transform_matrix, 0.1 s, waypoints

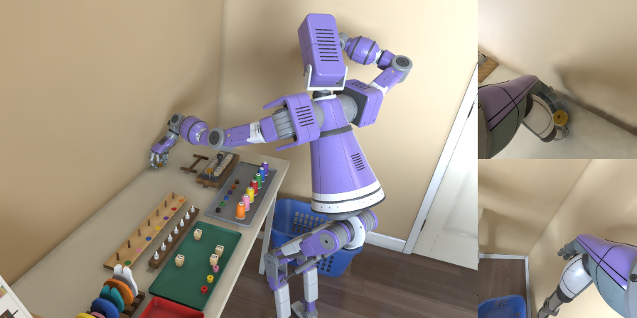R 452 -355 391, 0 0 -100, 100 0 0, 96, tips 15 -12 123, 21 106 124, 4 106 125, -13 107 122. L 616 426 17, 0 0 -100, 9 -100 0, 32, tips 15 -23 124, 24 -69 125, 6 -70 125, -10 -40 66. Base. Camera -760 1061 893, 68 -55 -48, -59 -80 8
right matrix: -0.002 1.000 0.002 0.452 1.000 0.002 0.001 -0.355 0.001 0.002 -1.000 0.391; gripper: 0.096; thumb: 0.015 -0.012 0.123; index: 0.021 0.106 0.124; middle: 0.004 0.106 0.125; ring: -0.013 0.107 0.122
left matrix: 0.996 0.093 -0.003 0.616 0.093 -0.996 0.001 0.426 -0.003 -0.001 -1.000 0.017; gripper: 0.032; thumb: 0.015 -0.023 0.124; index: 0.024 -0.069 0.125; middle: 0.006 -0.070 0.125; ring: -0.010 -0.040 0.066
base: 0.000 0.000 0.000

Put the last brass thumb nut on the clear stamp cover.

right matrix: 0.000 1.000 -0.001 0.452 1.000 0.000 0.000 -0.354 0.000 -0.001 -1.000 0.391
left matrix: 0.997 0.079 -0.004 0.616 0.079 -0.997 -0.001 0.426 -0.005 0.001 -1.000 0.016; gripper: 0.024; thumb: 0.015 -0.027 0.124; index: 0.024 -0.064 0.125; middle: 0.006 -0.065 0.125; ring: -0.010 -0.041 0.065
